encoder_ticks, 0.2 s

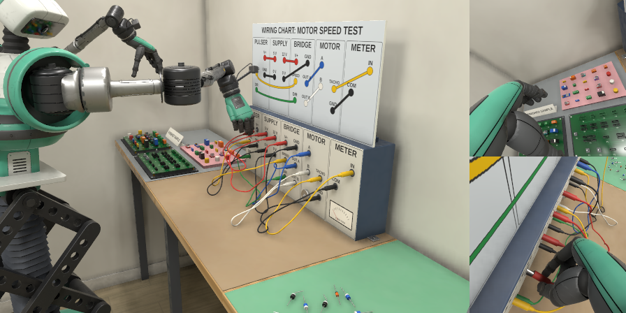R joints 96 34 -89 67 67 -96 151, 648 -263 170, 40 20 -89, -32 -88 -35, 1, tips 15 35 125, 16 58 126, 6 44 69, -10 41 61, -21 40 55. L joints 97 40 -61 108 65 -101 58, 511 113 353, 0 0 -100, -100 0 0, 96, tips 15 12 123, 21 -106 124, 4 -106 125, -13 -107 122, -28 -104 102. Torso joints 255. Base. Camera -320 -1164 510, 67 67 -31, 70 -71 -1
3142,2435,1035,2816,2812,954,3764,1,15,35,125,16,58,126,6,44,69,-10,41,61,-21,40,55,3152,2505,1355,3274,2787,900,2710,96,15,12,123,21,-106,124,4,-106,125,-13,-107,122,-28,-104,102,255,0,0,2048

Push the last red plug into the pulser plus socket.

3141,2432,1035,2810,2812,956,3762,0,16,39,124,16,53,124,6,44,70,-10,41,63,-21,40,57,3152,2504,1354,3273,2787,901,2709,96,15,12,123,21,-106,124,4,-106,125,-13,-107,122,-28,-104,102,255,0,0,2048
